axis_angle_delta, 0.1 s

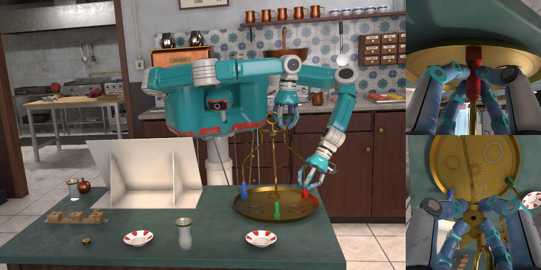R 417 87 296, -1 -10 -99, 54 -84 8, 22, tips 0 -17 122, 17 0 123, 0 18 123, -18 0 123. L 414 173 53, 1 -61 -79, 69 58 -44, 12, tips 0 13 122, 15 0 122, 0 -12 123, -12 0 123. Base. Camera 1558 -651 575, -91 34 -22, 36 93 -7

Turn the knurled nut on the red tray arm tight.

right position: 0.1 0.0 0.0; rotation: -0.01 0.10 0.99 20.6; gripper: 2.9; thumb: 0.0 -0.5 0.1; index: 0.4 0.0 0.1; middle: 0.0 0.4 0.0; ring: -0.3 0.0 0.1
left position: -0.1 0.1 -0.5; rotation: -0.83 -0.54 -0.12 0.3; gripper: 0.0; thumb: 0.2 -2.1 -1.3; index: -3.2 0.9 -2.4; middle: 1.0 2.4 -1.7; ring: 2.7 0.8 -2.0
base: 0.0 0.0 0.0
